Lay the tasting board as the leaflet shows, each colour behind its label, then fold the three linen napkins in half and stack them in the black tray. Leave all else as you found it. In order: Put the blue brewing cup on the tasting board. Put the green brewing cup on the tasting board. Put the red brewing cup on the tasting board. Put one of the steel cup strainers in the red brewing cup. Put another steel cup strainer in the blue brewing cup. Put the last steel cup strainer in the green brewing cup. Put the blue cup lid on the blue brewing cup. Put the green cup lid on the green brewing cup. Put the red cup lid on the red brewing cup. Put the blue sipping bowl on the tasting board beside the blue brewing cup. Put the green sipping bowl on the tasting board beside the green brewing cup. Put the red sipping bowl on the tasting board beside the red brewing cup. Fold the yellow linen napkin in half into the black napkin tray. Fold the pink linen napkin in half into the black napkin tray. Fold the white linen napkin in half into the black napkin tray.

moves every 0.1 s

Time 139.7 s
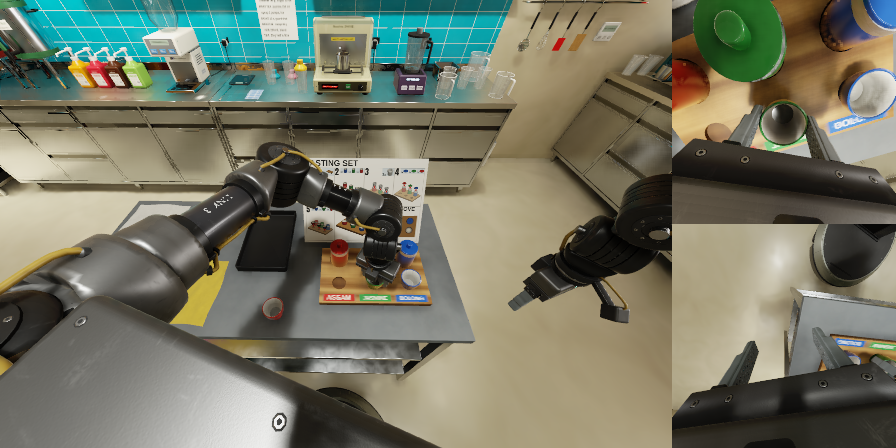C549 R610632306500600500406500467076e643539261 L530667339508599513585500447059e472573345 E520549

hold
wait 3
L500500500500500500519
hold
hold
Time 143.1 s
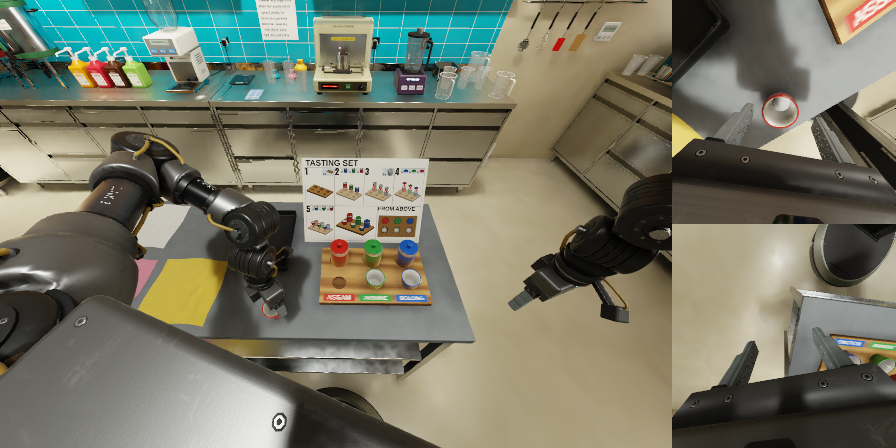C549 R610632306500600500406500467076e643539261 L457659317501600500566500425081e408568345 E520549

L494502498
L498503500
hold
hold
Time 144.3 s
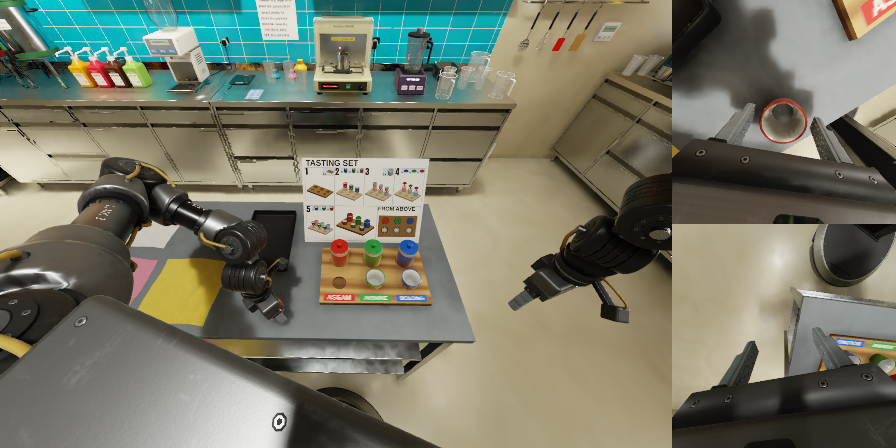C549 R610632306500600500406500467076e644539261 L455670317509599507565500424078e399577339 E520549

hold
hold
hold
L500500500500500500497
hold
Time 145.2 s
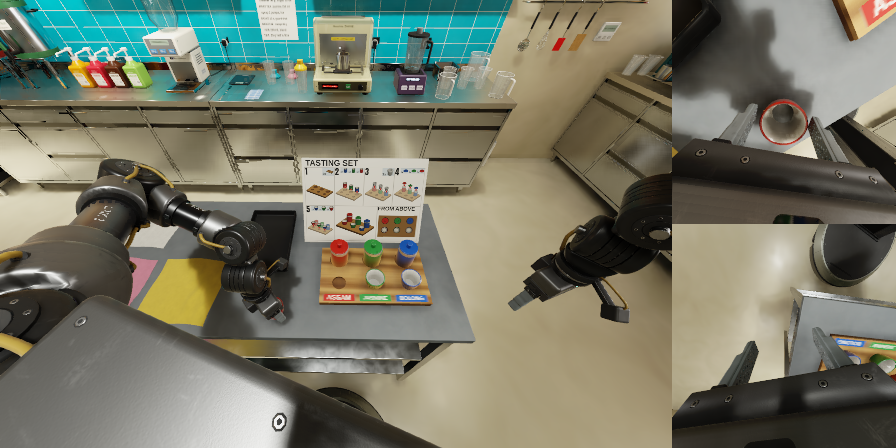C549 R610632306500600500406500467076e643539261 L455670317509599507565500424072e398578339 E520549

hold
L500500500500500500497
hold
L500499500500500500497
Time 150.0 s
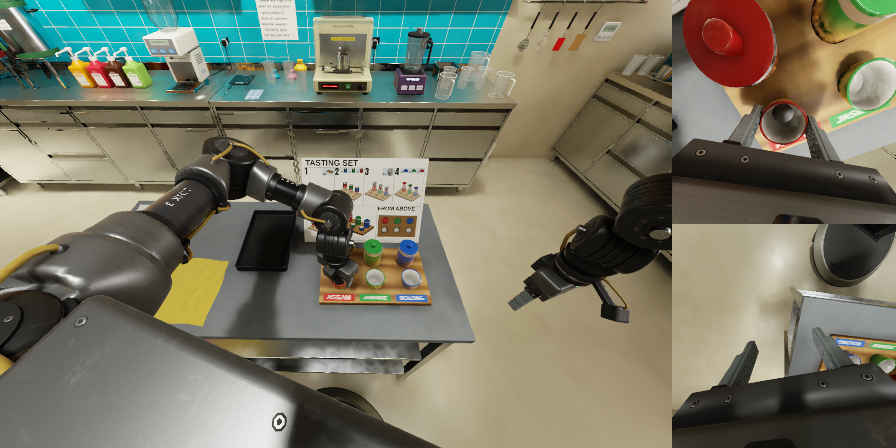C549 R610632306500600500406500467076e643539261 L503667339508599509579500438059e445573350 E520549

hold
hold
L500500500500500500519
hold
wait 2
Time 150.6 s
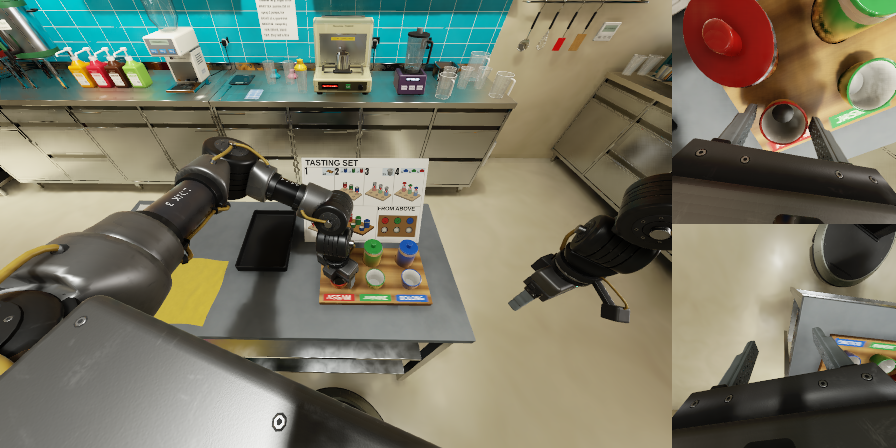C549 R610632306500600500406500467076e643539261 L503667339508599509579500438078e445573350 E520549

hold
hold
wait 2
L499494500
L499486500
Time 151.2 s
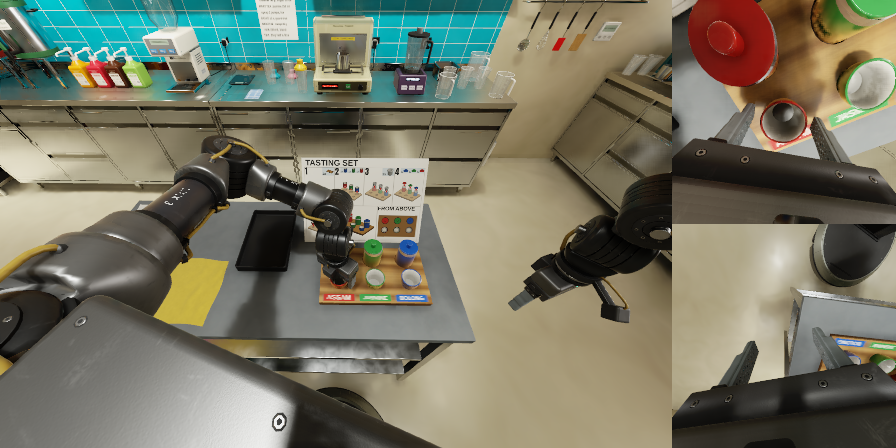C549 R610632306500600500406500467076e643539261 L503665339508599509579500439078e445572350 E520549

L500480500e501482503
L500476499500501501497
L500475498499505501500
L500476497499509501500
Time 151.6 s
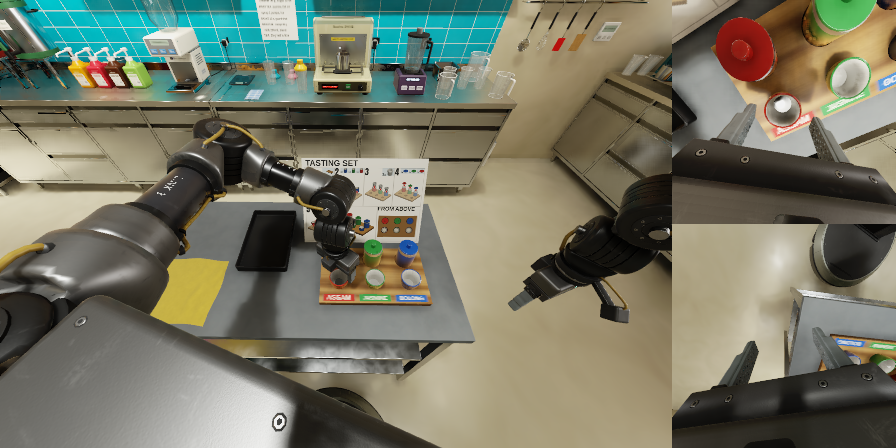C549 R610632306500600500406500467076e643539261 L503655339507599508576500435075e445564351 E520549

L499477495499513502497
L499478494498515503500e506477501
L500478494498516503497e507473501
L500479494498516503500e506474500
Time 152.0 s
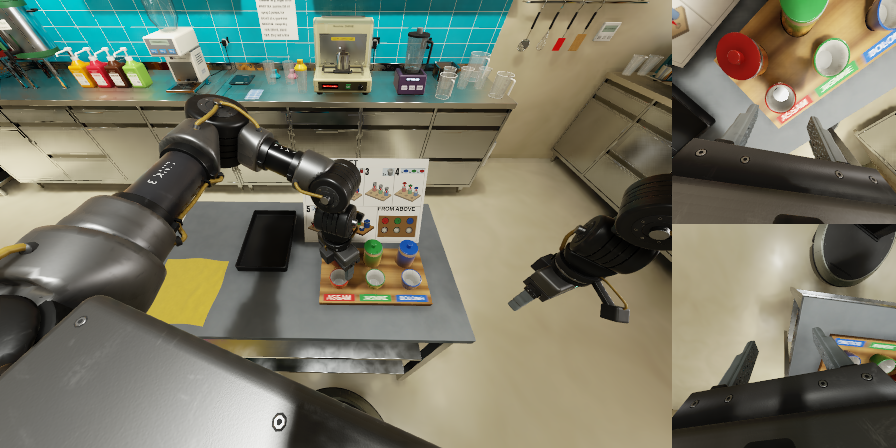C549 R610632306500600500406500467076e643539261 L503646336506600505561501421069e447554352 E520549

L499479494498516503497e505476499
L499479494498516502500e504479498
L499481494498515502497e504476498
L499483495499513502500e506473497
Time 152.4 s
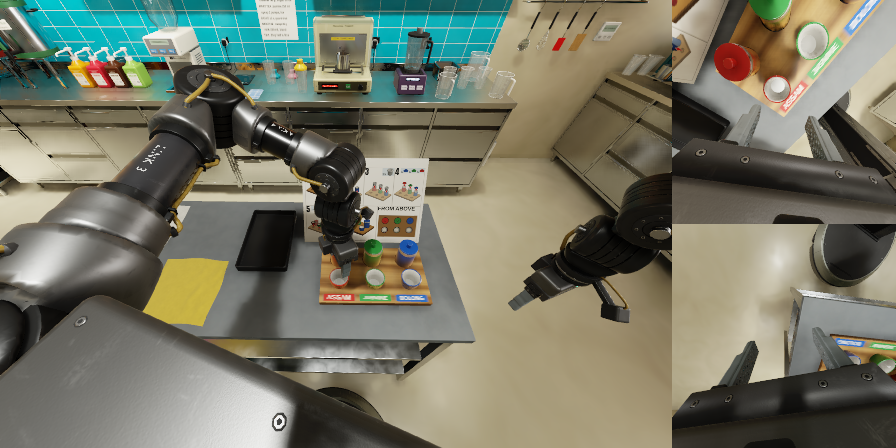C549 R610632306500600500406500467076e643539261 L502637334503600502540500409063e448543351 E520549

L499486496499510502497e505479497
L499488497499508502500
L500491498499507501497
L500494499499505501500
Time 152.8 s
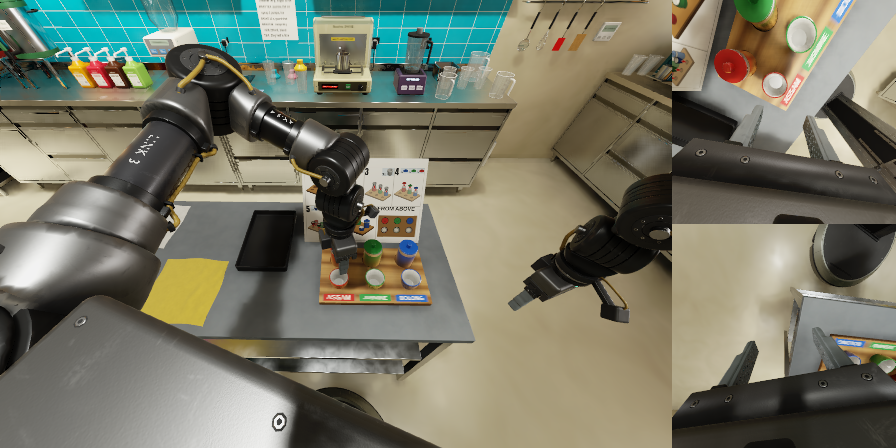C549 R610632306500600500406500467076e643539261 L502631332500600500527500404057e449537350 E520549

L499497499499502500497
L500499500500500500500
L500500500500500500497
hold
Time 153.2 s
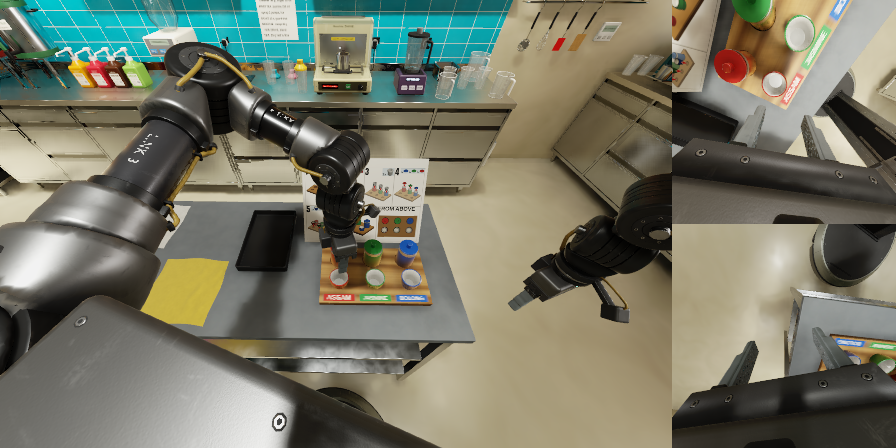C549 R610632306500600500406500467076e643539261 L502631332500600500525500403051e450536350 E520549

L500500500500500500497
hold
L500500500500500500497 B500500503
B500500508
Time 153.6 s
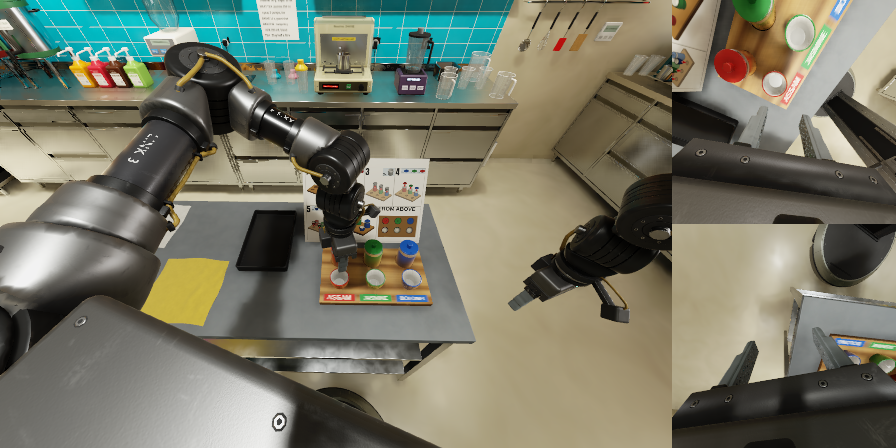C549 R610632306500600500406500467076e643539261 L502631332500600500525500403045e450536350 E520549

B500500514
B500500519
B500500525
L498500500 B500500531
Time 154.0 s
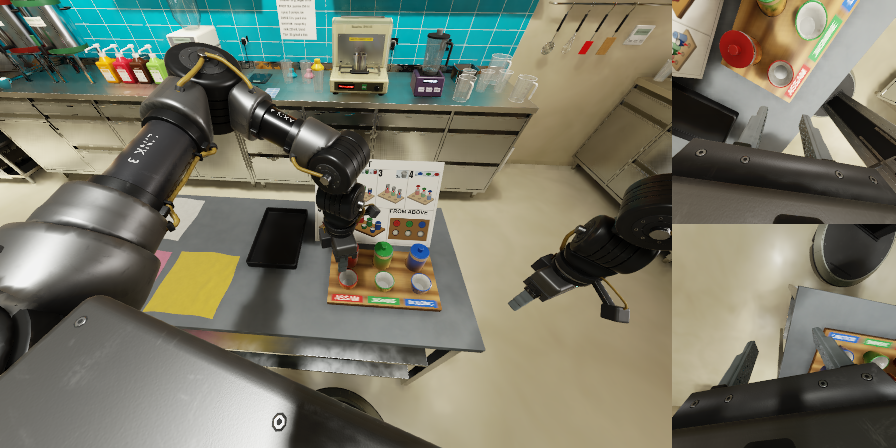C549 R610632306500600500406500467076e644539259 L502631332500600500525500403045e451536351 E520549

R499500501 B500500536
B500500541
B500500545
R499499500 B500500551
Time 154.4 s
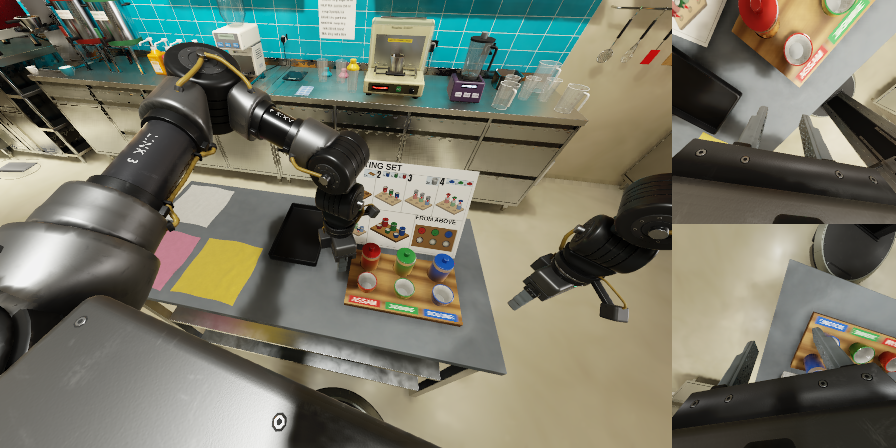C549 R610632306500600500406500467076e643539261 L502631332500600500525500403045e449536350 E520549

B500500556
B500500559
B500500563
L499500500 B500500567
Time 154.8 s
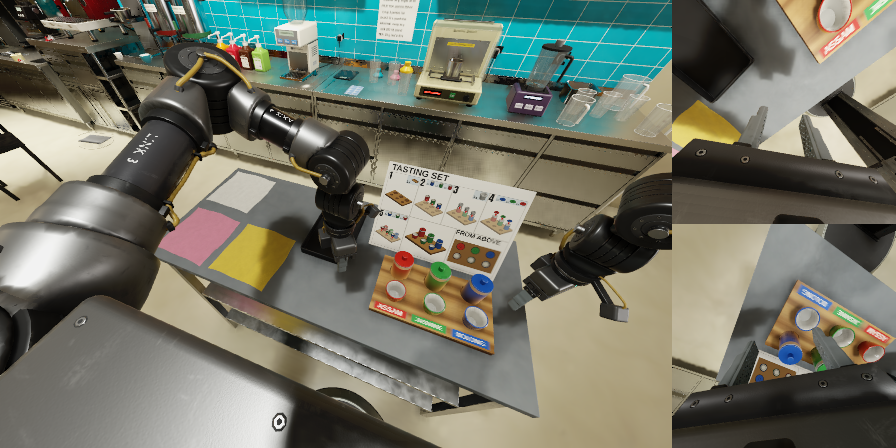C549 R609632306500600500406500467076e643539261 L502631332500600500525500403045e449536350 E520549

B500500571
R499500500 B500500573
B500500576
B500500578
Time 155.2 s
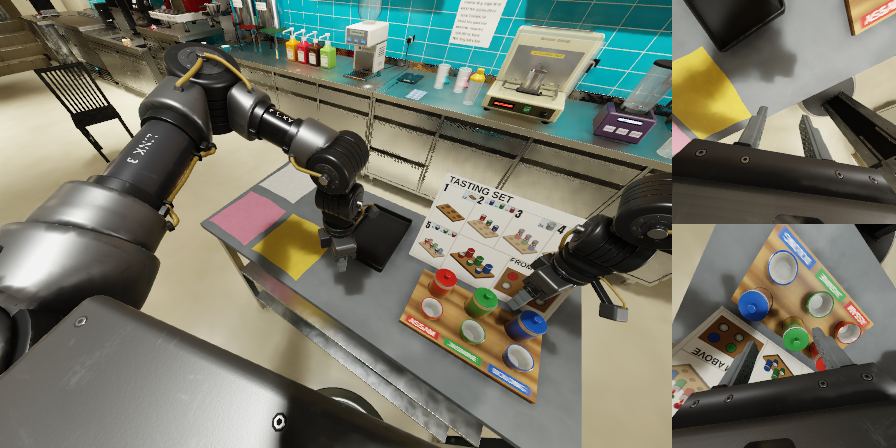C549 R609632306500600500406500467076e644539257 L502631332500600500525500403045e453536351 E520549

B500500581
B500500582
B500500583
B500500585
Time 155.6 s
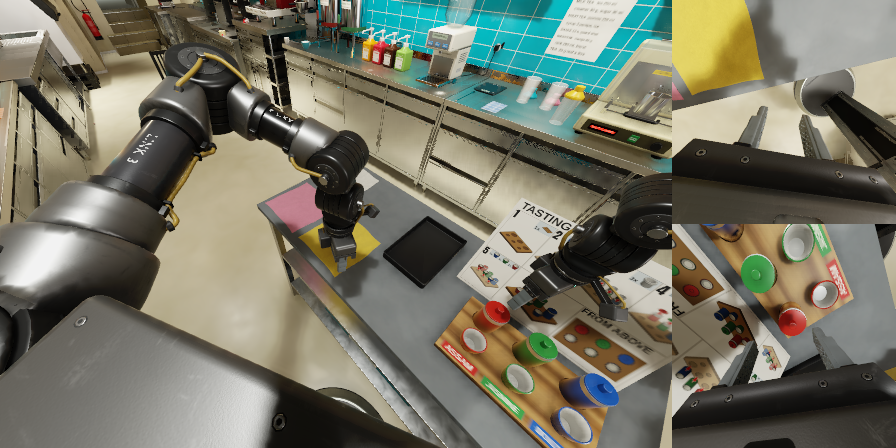C549 R609632306500600500406500467076e644539256 L502631332500600499525499403045e453536351 E520549

B500500585
B500500584
B500500584
B500500583
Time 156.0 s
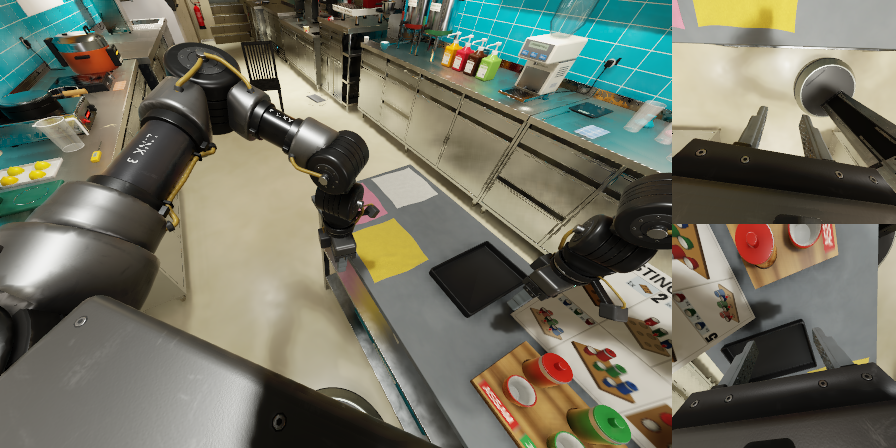C549 R609632306500600500406500467076e644539256 L502631332500600499525499403045e454536351 E520549

B500500584
B500500582
B500500580
B500500577
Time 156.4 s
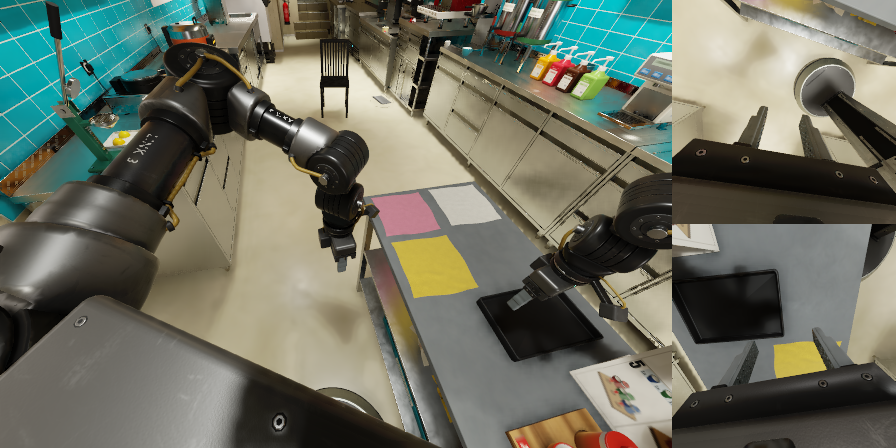C549 R609632306500600500406500467076e644539257 L502631332500600499525499403045e453536351 E520549

B500500575
B500500572
B500500569
B500500565
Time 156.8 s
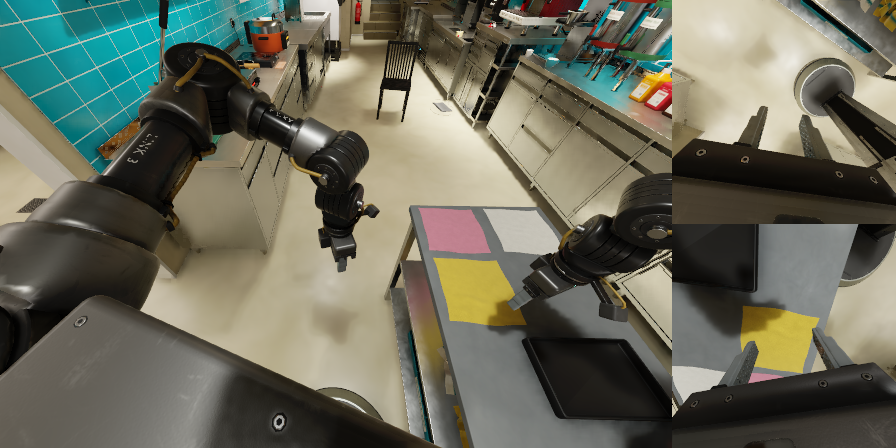C549 R609632306500600500406500467076e644539258 L502631332500600500525499403045e452536351 E520549

B500501561
B500501558
B500501553
B500501549
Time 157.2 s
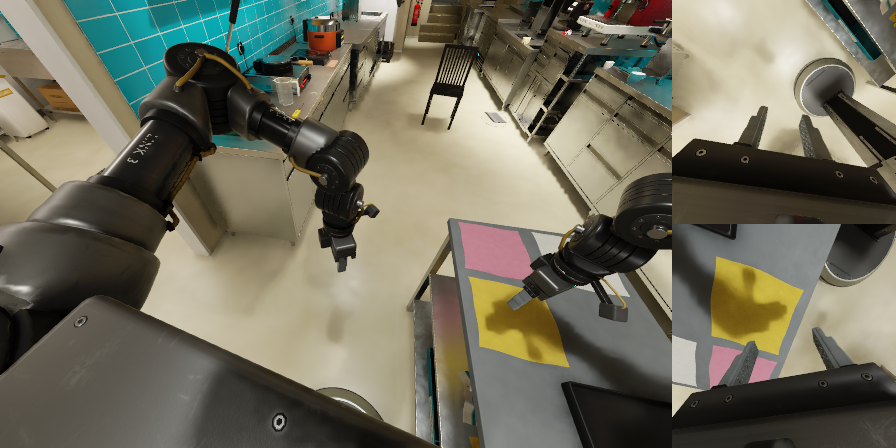C549 R609632306500600500406500467076e643539261 L502631332500600499525499403045e449536350 E520549

R501500499 B500501544
B500501538
B500501533
B499501528
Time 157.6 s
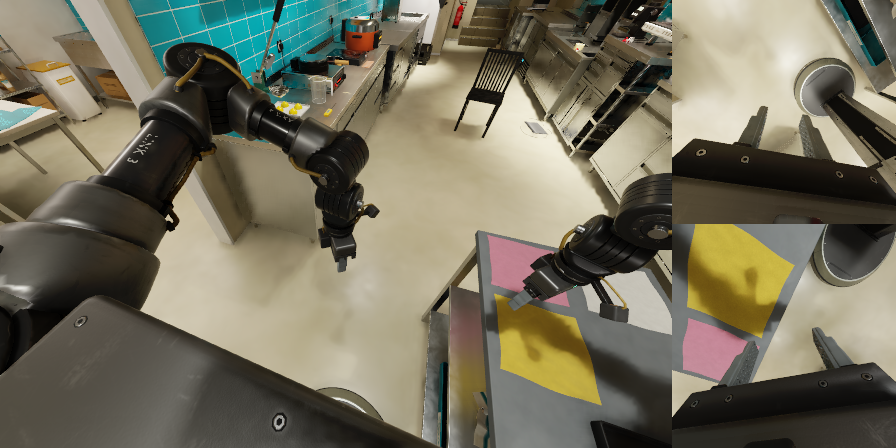C549 R610632306500600500406500467076e643539261 L502631332500600500525499403045e449536350 E520549

L501500499 B499501522
B500501517
R501500498 L501499500 B500501512
R501500499
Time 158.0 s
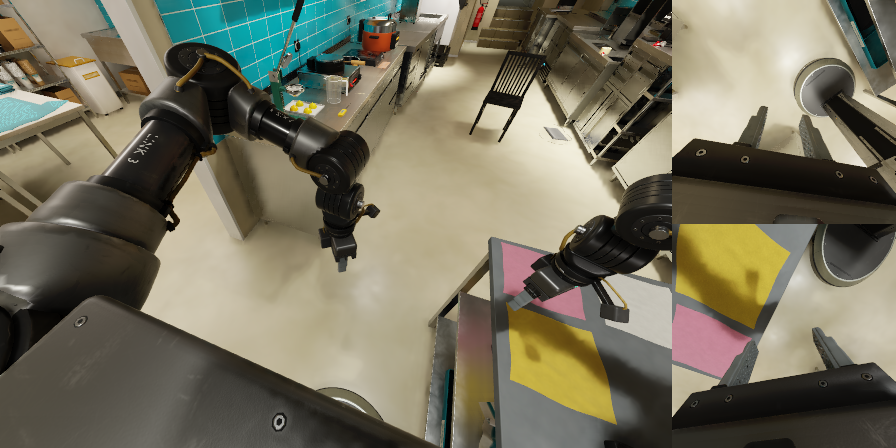C549 R610632306500600500406500467076e643540261 L502631332500600500525500403045e450536350 E520549

L501500500 B503501501
B510501500
B519501499
B529500496
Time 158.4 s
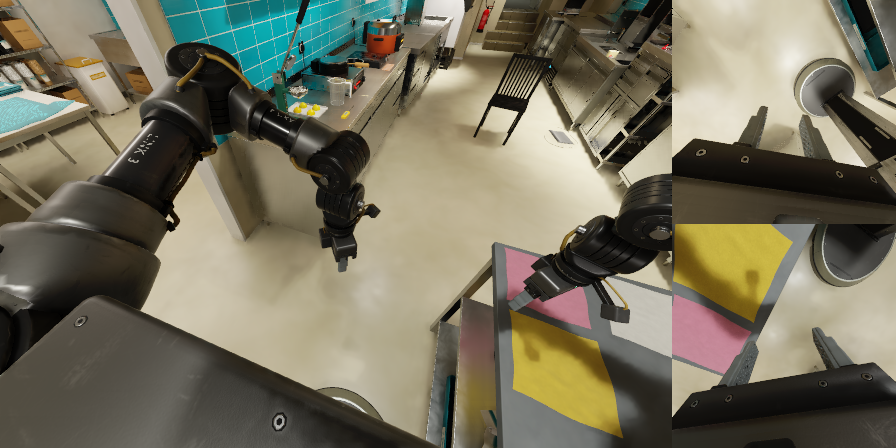C549 R610632307500600501406500467076e644540263 L502631333500600500525500403045e450537352 E520549

B538500493
B545500495
B552500496
B558499495
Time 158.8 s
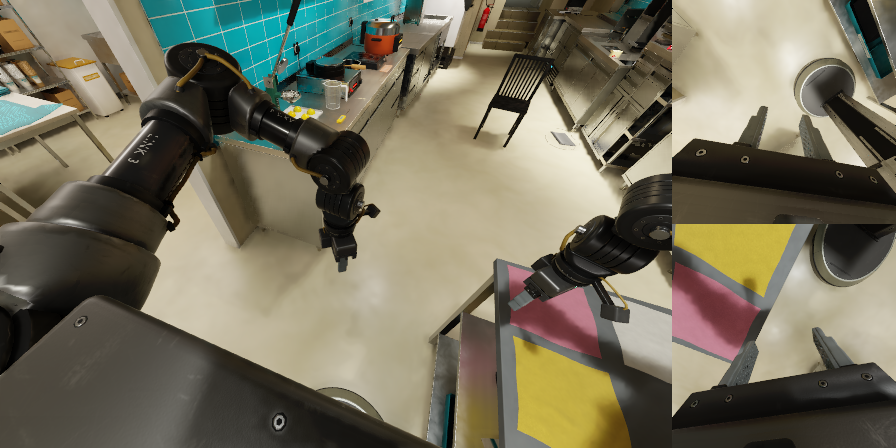C549 R610632306500600500406500467076e642540259 L502631333500600500525500403045e448536348 E520549

B561499495
B563499498
B566499499
B565499499
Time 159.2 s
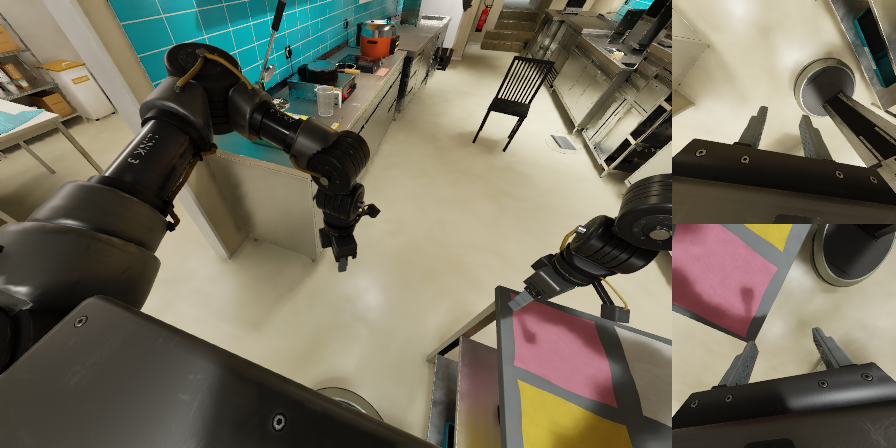C549 R610632306500600500406500467076e642539258 L502631332500600500525500403045e448536346 E520549

B562499500
B559499501
B555499501
B548499502
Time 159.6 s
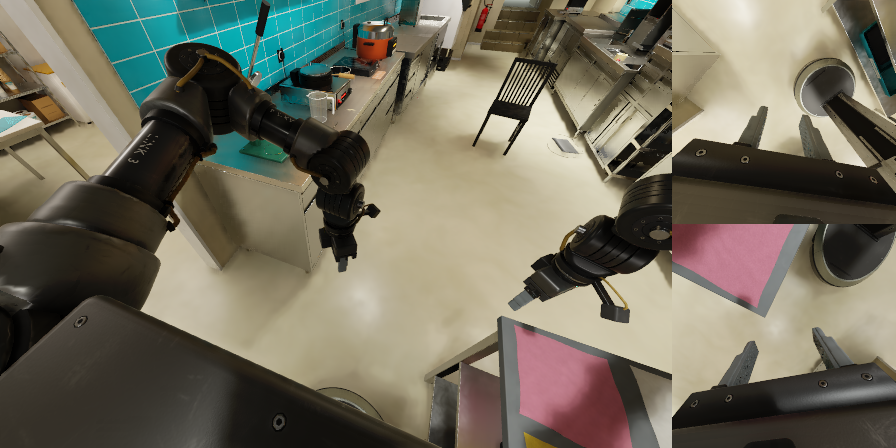C549 R610632306500600500406500467076e643539260 L502631332500600499525499403045e449536349 E520549

B541499502
B533499503
B524499503
B513499502
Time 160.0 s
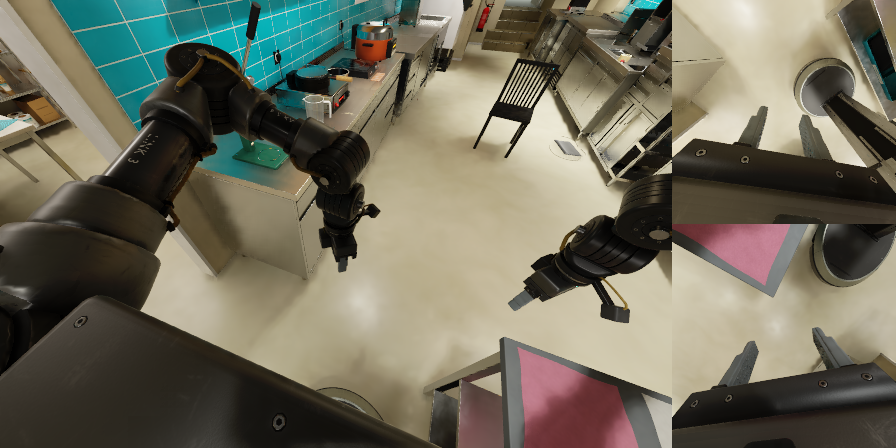C549 R610632306500600500406500467076e643539259 L502631332500600499525499403045e449536348 E520549

hold
B500499496
B500499488
B500499480
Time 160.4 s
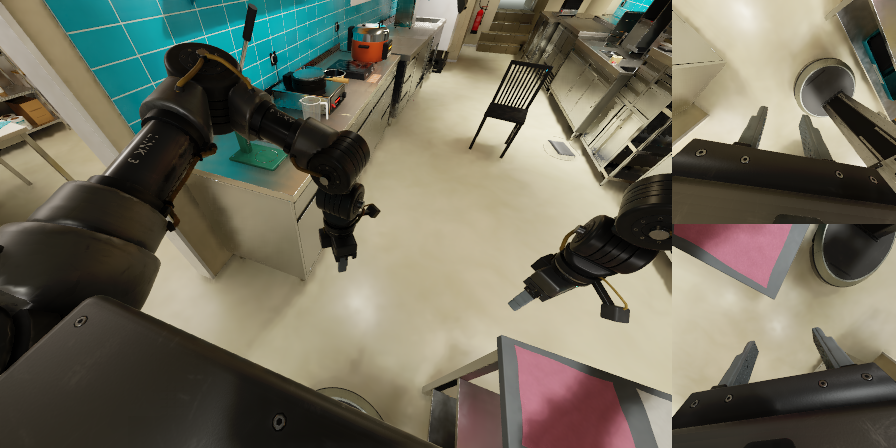C549 R610632306500600500406500467076e644540262 L502631333500600500525500403045e450536351 E520549

B500499473
R502501500 B500499466
L501500499 B500499459
L501499498 B500499454
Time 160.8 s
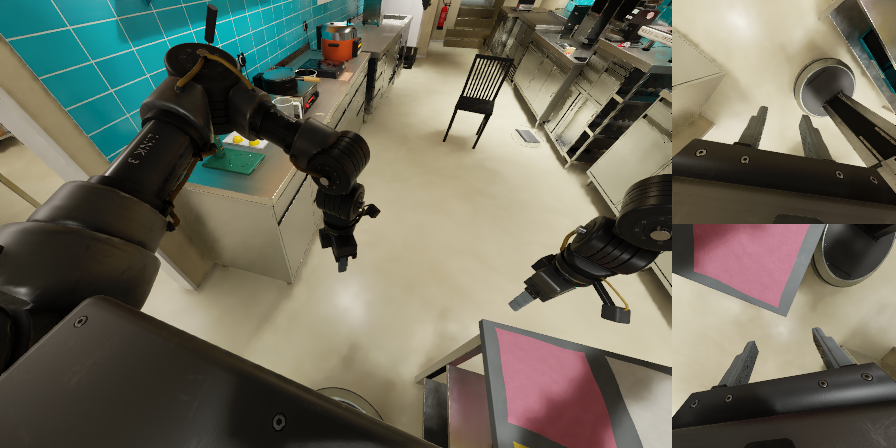C549 R610632306500600500406500467076e643539263 L502631332500600499525499403045e447536349 E520549

R500499498 B500499447
B499499442
B499499436
B500499432
